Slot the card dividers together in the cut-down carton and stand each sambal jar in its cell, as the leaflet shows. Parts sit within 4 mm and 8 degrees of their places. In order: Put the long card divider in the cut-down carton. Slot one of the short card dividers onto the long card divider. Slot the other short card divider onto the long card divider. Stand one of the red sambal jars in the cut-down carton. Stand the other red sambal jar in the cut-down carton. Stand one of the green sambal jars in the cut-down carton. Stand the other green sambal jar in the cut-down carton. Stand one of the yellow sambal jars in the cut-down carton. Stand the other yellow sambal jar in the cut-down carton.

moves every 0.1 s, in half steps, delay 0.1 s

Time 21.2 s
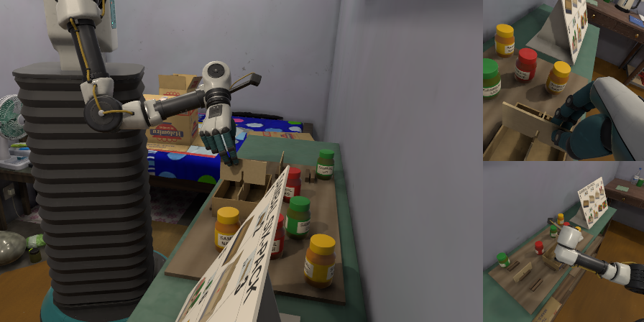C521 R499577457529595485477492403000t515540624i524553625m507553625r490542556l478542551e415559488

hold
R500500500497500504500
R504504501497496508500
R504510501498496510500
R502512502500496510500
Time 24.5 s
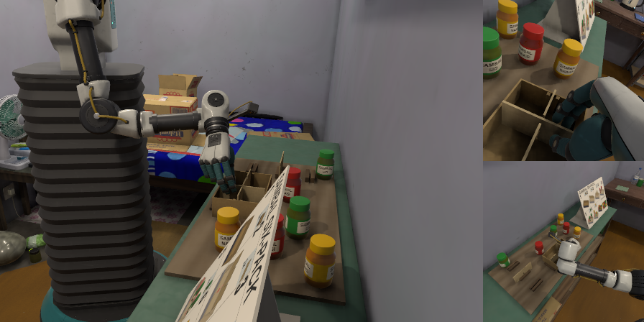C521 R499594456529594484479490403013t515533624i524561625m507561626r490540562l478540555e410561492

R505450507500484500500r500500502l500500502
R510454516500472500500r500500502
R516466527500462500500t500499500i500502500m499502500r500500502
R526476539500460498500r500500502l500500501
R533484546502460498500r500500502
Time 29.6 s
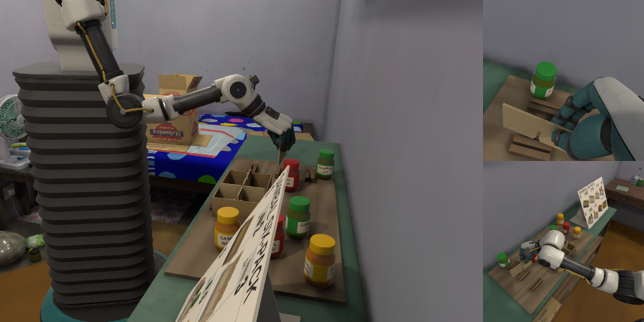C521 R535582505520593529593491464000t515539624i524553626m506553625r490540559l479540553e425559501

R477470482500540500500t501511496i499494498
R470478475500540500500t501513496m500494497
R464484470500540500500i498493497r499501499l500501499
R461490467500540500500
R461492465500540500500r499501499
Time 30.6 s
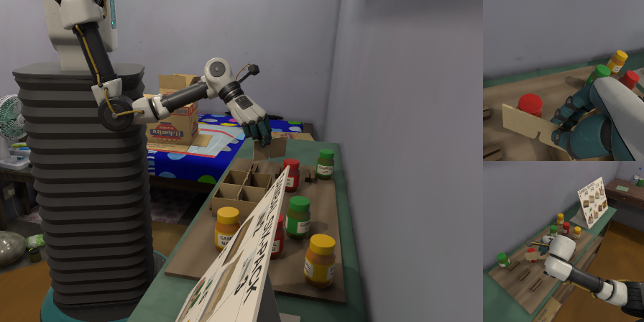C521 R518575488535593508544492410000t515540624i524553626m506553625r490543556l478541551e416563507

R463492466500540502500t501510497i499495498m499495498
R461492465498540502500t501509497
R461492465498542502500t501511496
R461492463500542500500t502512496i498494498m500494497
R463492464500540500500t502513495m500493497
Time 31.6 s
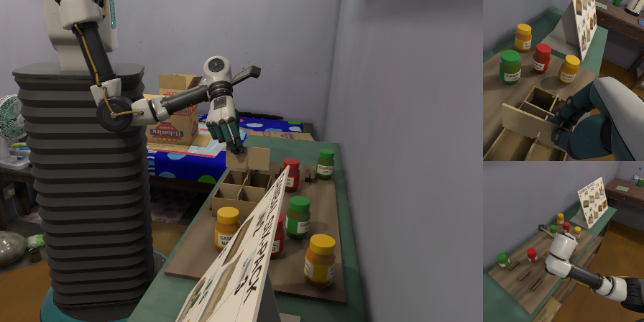C521 R502575471532594486481492402000t515539624i524553626m507553626r490543556l478541551e417562504

hold
hold
hold
R502502502497498506500
R504508501496496510500
R504514501498498510500
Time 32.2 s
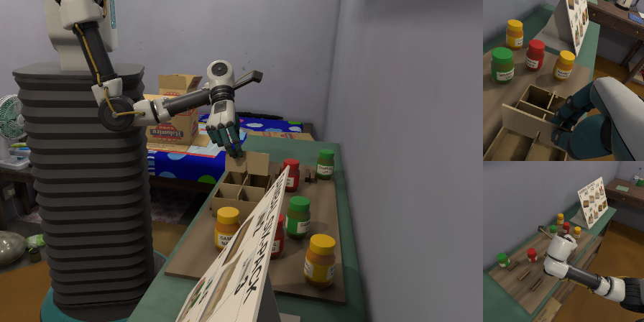C521 R502577471531594484477491403000t515539624i524553626m507553625r490543556l478541551e418562504

R502514500501498508500
R500514502
R500512502
R502510502
R504506501500500498500
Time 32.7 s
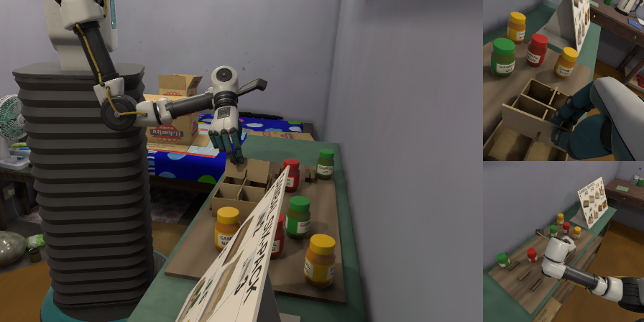C521 R503581471525595484479490403000t515539624i524553626m507553625r490543556l478541551e419561505

R500508502499500494500
R493514503498500489500
R491524503498500489500
R491532503497500491500
R495536503
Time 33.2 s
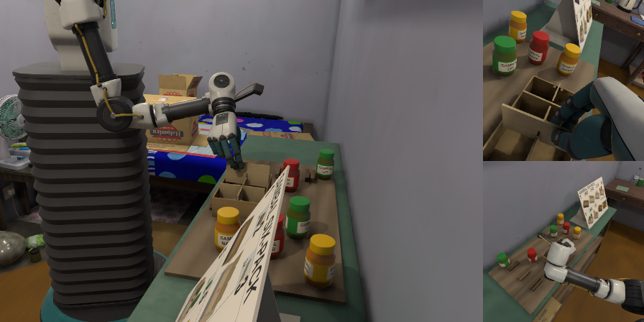C521 R503585471531594483478490403000t515539624i524553626m507553625r490543556l478541551e416562505

R497538504
R500530502
R498522502
R498510502
hold
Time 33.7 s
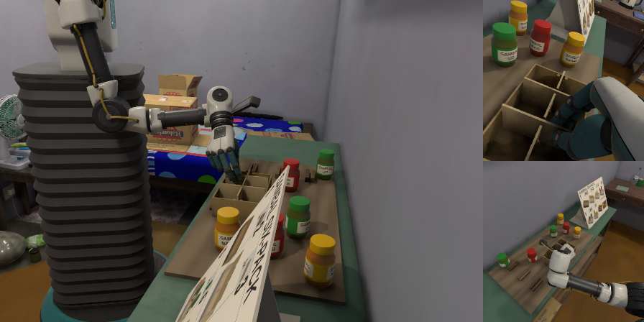C521 R503594471532593483478490403000t516539624i524553626m507553625r490543556l478541551e413563506

Rt501510497m499495498
hold
hold
Rt502512496
Rt501506498i499497499m500497499
Rt500499500i500499500m500499500
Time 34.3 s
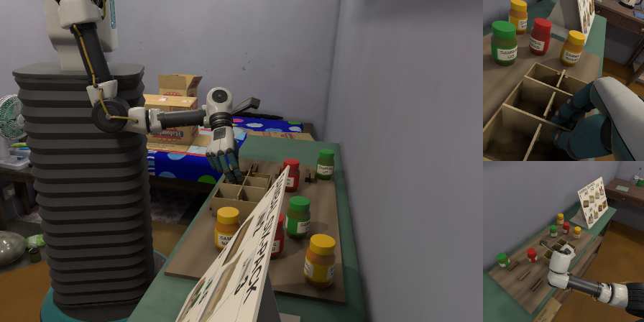C521 R502594471532593483478490403000t516540624i524553626m506553626r490543556l478541551e413563506

Rt500497500i500502500m500502500
Rt500496500i500504500m500504500
Rt500494500i501510501m500508500r500499502l500499501
Rt499495500i500507500m500507500r500497503l501497503
Rt499498500i499503500m500504500r500498506l500498505
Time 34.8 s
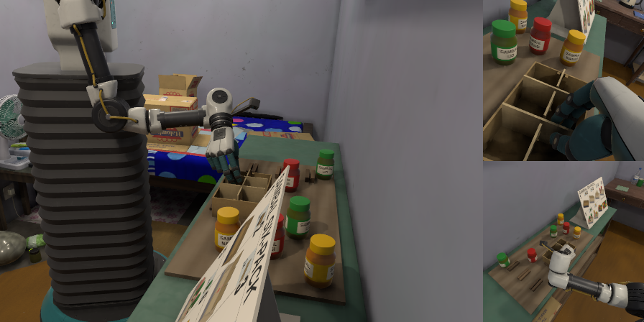C521 R502595471532593483478490403013t516533625i525561626m507560626r490542557l478540552e413563506

Ri499499499r500499504
R500482502r500500503l500500502
R500454500r500500502l500501503
R500422500r500500502
R500398502r500500502
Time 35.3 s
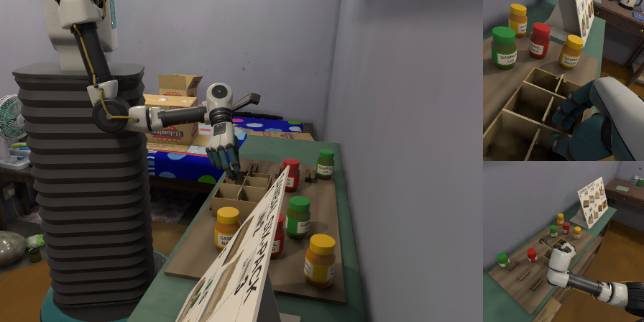C521 R502589471532593483478490403013t515533624i524560625m507561626r490540562l478539557e413563505

R500398502r500500502l501500501
R500414502r500500502l501500501
R500444502r500500502
R500472502l500499501
hold
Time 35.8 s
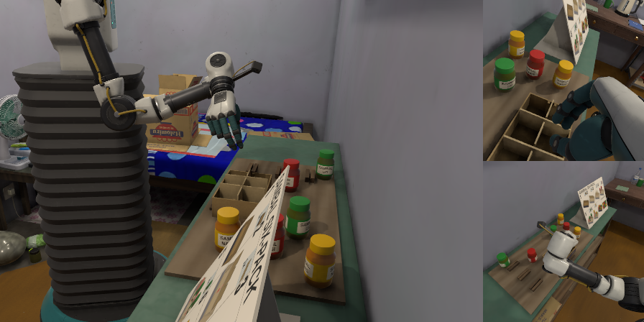C521 R502570471532593483478490403013t515533624i524560625m507561626r490540565l479540559e419561504

R498496502
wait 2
B499494501
B498483502
B496473502
B495466503
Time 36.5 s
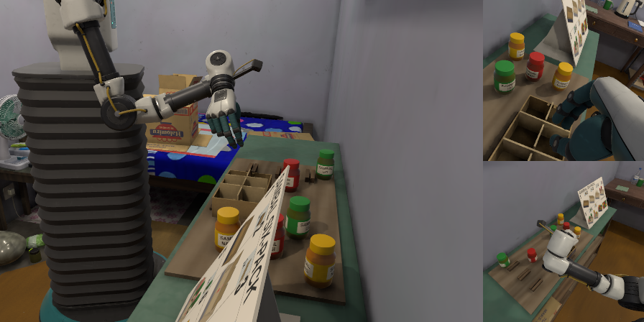C521 R503569469532593482478489403013t515533624i524560625m507561626r490540566l478539560e420561501

B495465503
B496470503
B497480502
B499491501
hold
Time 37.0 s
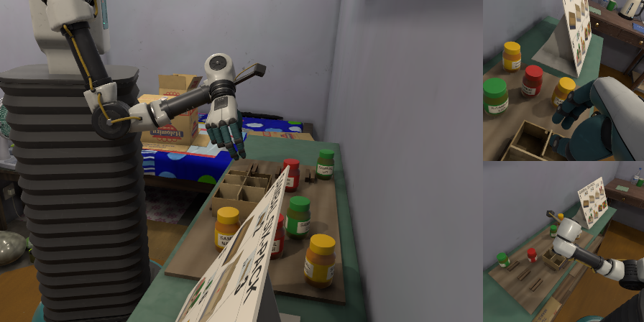C521 R504570452533593484479490403013t515533624i524560625m507561626r490540566l478539560e421561486

hold
hold
hold
hold
hold
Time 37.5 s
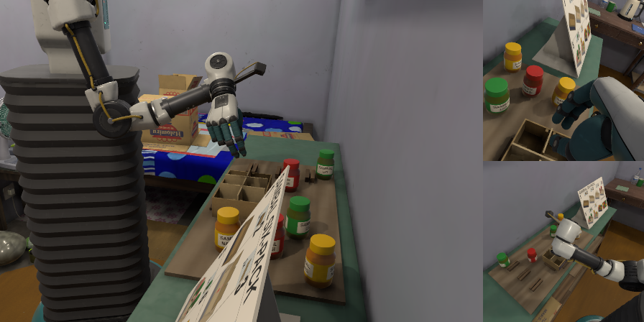C521 R504570453533593483479490403013t515533624i524560625m507561626r490540566l478539560e421561485

hold
hold
hold
hold
R500470498
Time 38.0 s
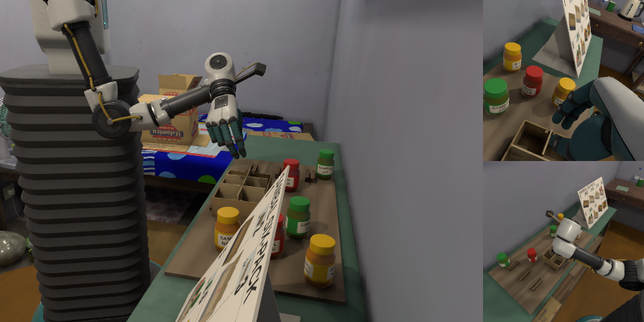C521 R504569453533593483479489403013t515533624i524560625m507561626r490540566l478539560e421561485

R502450488502498500500t500494500i500506500m500505500
R514462456502494498500t500483500i500518500m500517500
R526496421504490499500t500480500i500520500m500519500
R534520400504490501500
R534528396504490501500
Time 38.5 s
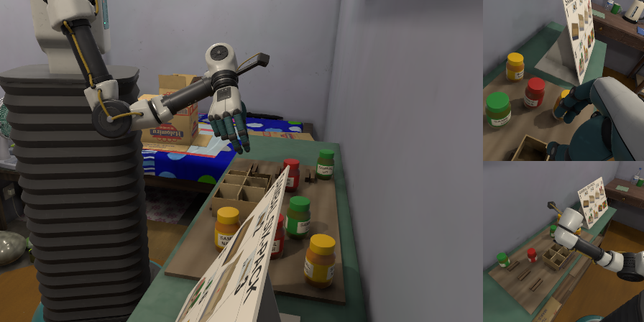C521 R507564445534593486483491402040t515520625i524575626m507575626r490540566l478539560e424558475

R534534396504490499500
R534534398504490499500
R534532398504490499500
R533534404502492498500
R525538429502494498500
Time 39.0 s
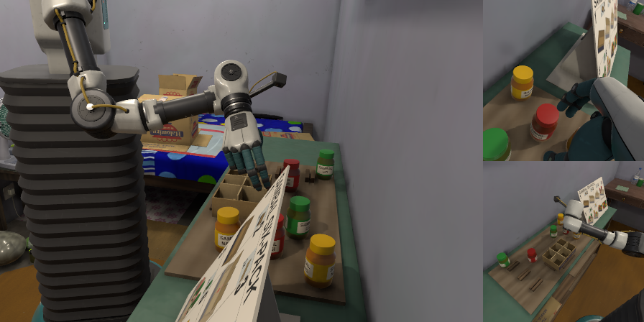C521 R516573419534594493492495400054t515512624i524581625m507581626r490540566l478539560e423549451

R514540458502494498500
R505526485
hold
hold
hold
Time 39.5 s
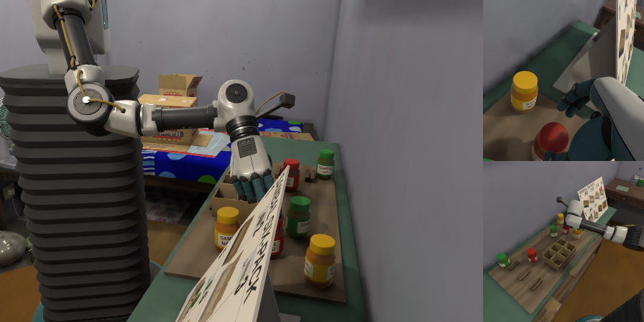C521 R520581408535594496496497400054t515512624i524581625m507581626r490540566l478539560e424546447

hold
R500512502
R502526502498500500500
R501532504
R499528504t500506500i500495500m500494499
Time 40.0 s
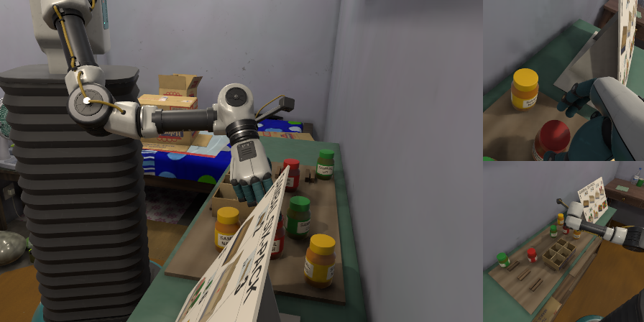C521 R520583408535594495496497400054t515512624i524581625m507581626r490540566l478539560e424547449

R498518502
R498508502i500495500m500494500
Rt500505500i500495500m500495500
Rt500504500i500495500m500495500
Rt500504500i500495500m500499500
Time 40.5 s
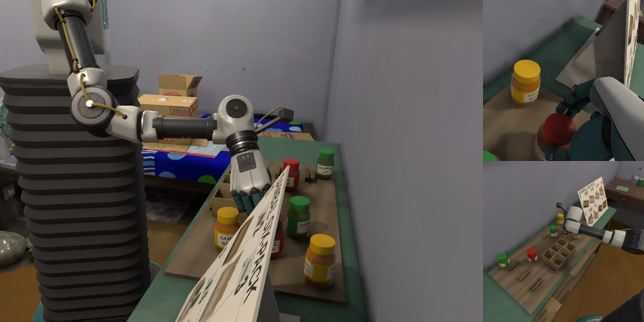C521 R520588408535593495495496400042t515518625i524575625m507574625r490540566l478539560e424548451

Ri500498499m500498499
Rt501512498i499495499m499494498r500500498l501501498
Rt502520495i499491498m499490497r500500497
Rt502522494i499490498m499490497l501501497
R500492502t502522494i499488498m500489497r500500497
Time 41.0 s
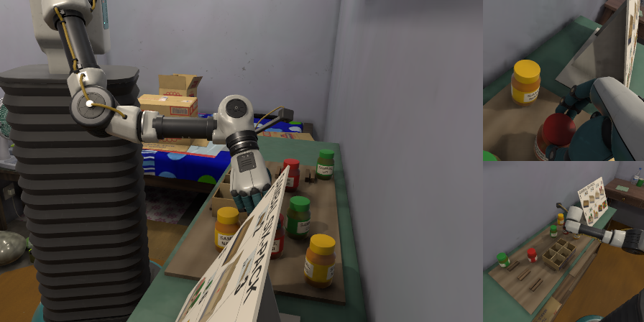C521 R520588408535593495496496400038t515520625i524573625m506573625r490540564l479540558e424548451

R499470504m500488497r500500497l500500498
R498446510l500500498
R494430535r500500497l500500498
R491430565
R488442591r500501497l500501498
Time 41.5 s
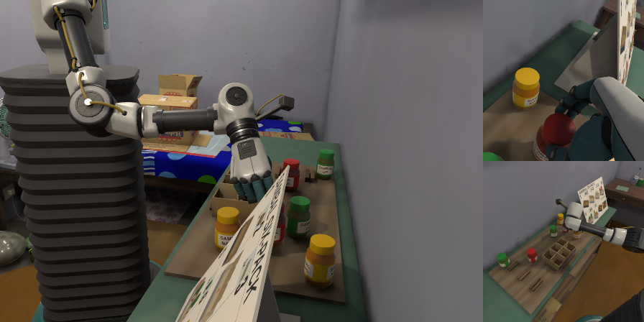C521 R520580411535593495495496400037t515521624i524573625m506572625r490540560l479540555e424547449

R488458603
R489470610
R489472610t501522495m500489497r499501498l500501498
R487474609
R487472611
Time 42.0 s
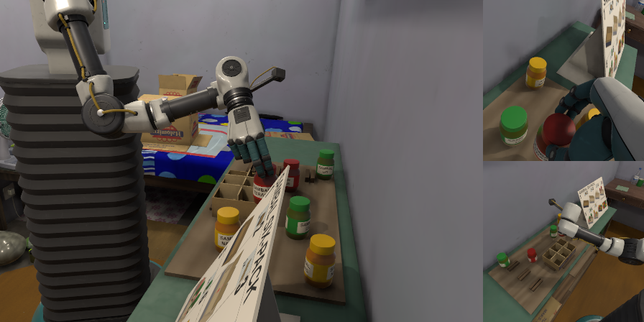C521 R517571435535593495495496400037t515520624i524573625m506572625r490541557l478541553e425555464

R487474609r500502499
R486478601
R490502569
R494526535
R498526510
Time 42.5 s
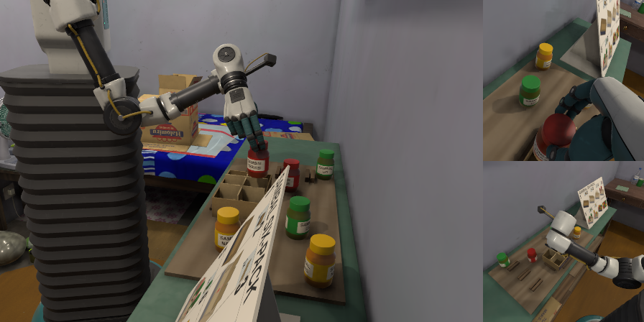C521 R514568460535593495495496400037t514520624i524572625m506572626r490543556l478542551e426560489

hold
R498496502
hold
hold
hold
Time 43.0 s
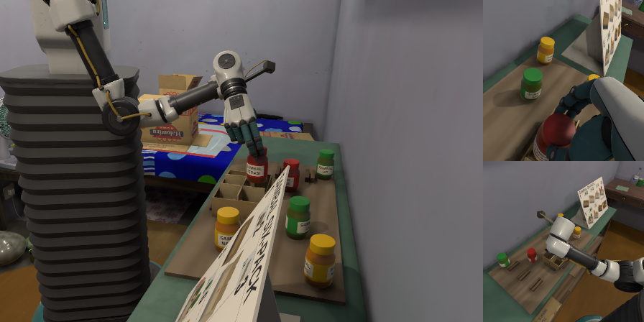C521 R514570461535593495495496400037t514520624i524572625m506572626r490543556l478542551e425560490

R498506502500498502500
R498518500
R498534500
R498542502500500500500
R497550504t503523494
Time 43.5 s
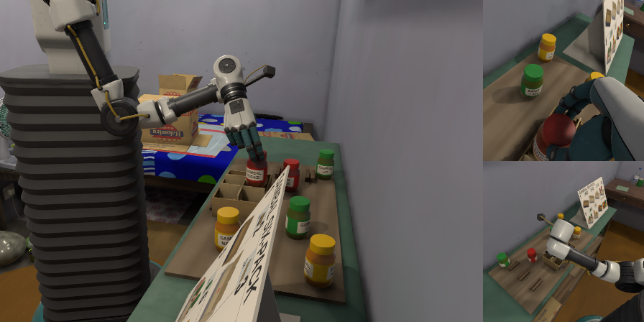C521 R514574461534594495496496400037t514520624i524572625m506572626r490543556l478542551e424560489

R498552502
R498544502
R498530502
R498512502
R498502502
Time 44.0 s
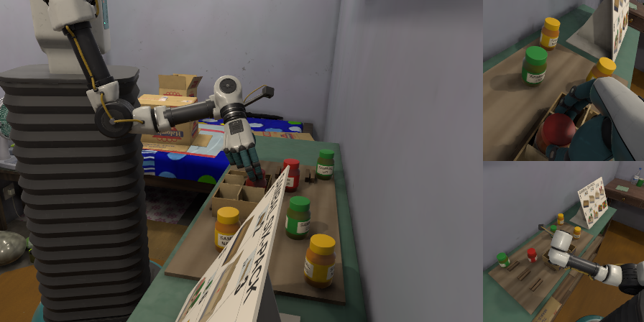C521 R514587461534594495496496400037t515520624i524572626m506572626r490543556l478542551e420562490

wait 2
Rt501511498i499494499m500494498
Rt499500500i500499500m500499500
Rt500498500i500502500m500502500
Rt500496500i500505500m500505500
Rt500496500i500506500m500507500r500499502l500499501
Rr500496504l500500503
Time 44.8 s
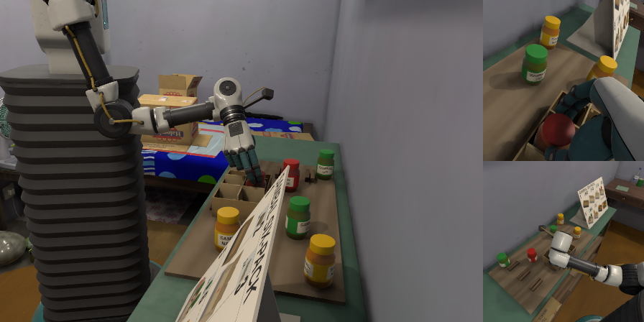C521 R514587461534594495496496400044t515517624i524576626m507575626r490543556l478542551e420562489

Rt500499500i500502500m500502500r500499505l500499503
Rr500499503l501498506
R500484502500498500500r500501505
R500460502500494500500l500500503
R510448512500484500500t500497500i499502500m500503500l500500502
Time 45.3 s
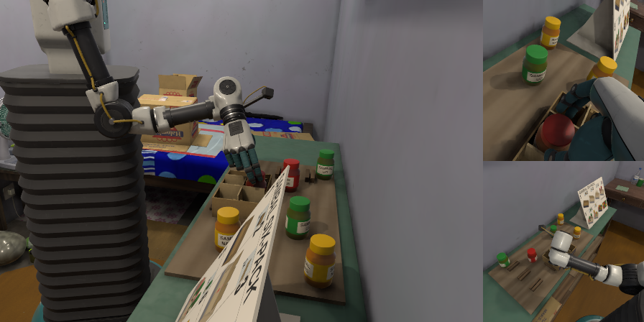C521 R514584461534594496498496400049t515515624i524579626m507579626r490541563l478539558e421562489

R526452527500472500500r500500502
R541470544500464500500t500498500
R553482556500460500500i500501500
R560490561500460500500r500499501l501500501
R562492562500460498500
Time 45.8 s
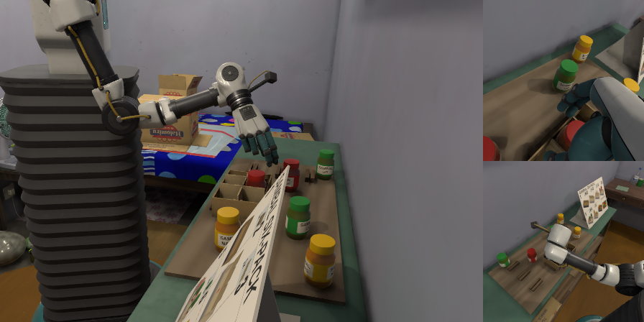C521 R525577472533594506527497404053t515513624i523581626m507581626r490541565l478539559e426560494

R562494562500462498500
R562494564500460498500
R551502554502464498500
R534516536500470498500
R517520519500478498500
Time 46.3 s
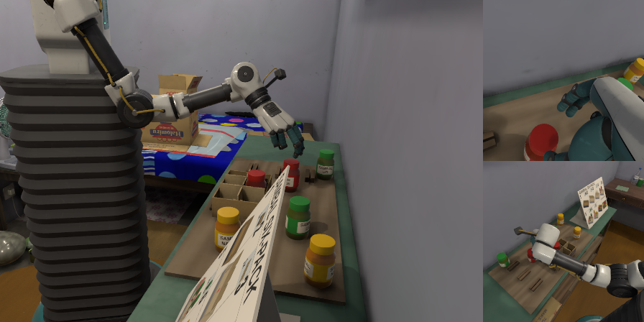C521 R539579485530594517556497417054t515513624i524581626m507581626r490540566l479539560e433556499

hold
R500500502
hold
hold
R498512502
R496526501
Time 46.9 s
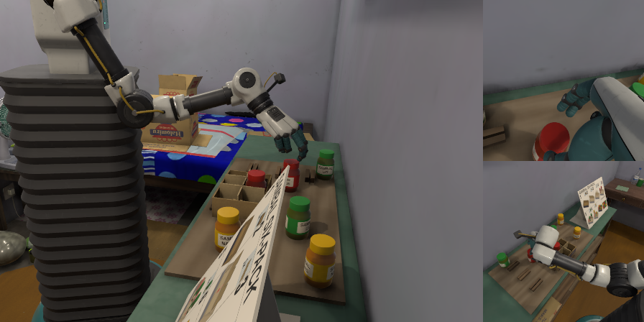C521 R540581486530594518560496420054t515513624i523581626m507581626r490540566l479539560e432557498

R496534501500502502500
R498528500t500505500i500495500m500495500
R498518502
Rt500505500i500495500m500494500
R498498502t500504500i500494500m500494500
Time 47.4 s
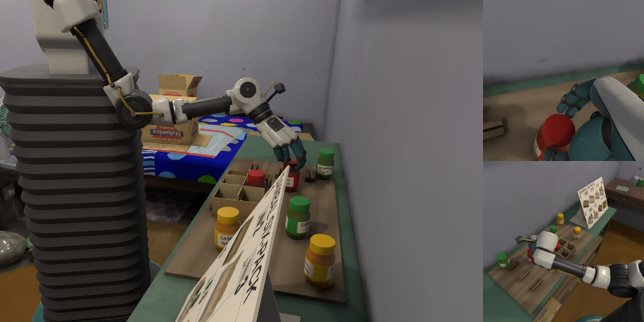C521 R540588486529594518559497419047t515516624i524577626m507578626r490540566l479539560e431557498

Rt500504500i500494500m500494500
Rt500504500i500494500m500494500
Ri500498499m500498499
Rt501512498i499495499m500495498r500500498l500500498
Rt502520496i499491498m499492497r500500497
